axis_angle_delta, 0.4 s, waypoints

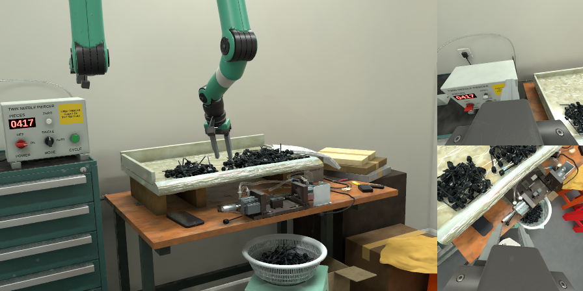R 148 -293 258, 25 -34 -91, -80 -60 0, 36. L 443 88 531, 89 -16 -42, -18 -98 0, 0. Base. Camera -1176 610 587, 82 -55 -18, -56 -83 -4

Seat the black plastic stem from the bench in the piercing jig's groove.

right position: 0.0 0.0 0.0; rotation: 0.35 -0.80 0.48 0.1
left position: 0.0 0.0 0.0; rotation: 0.46 0.07 0.88 0.1
base: 0.3 -0.2 2.8
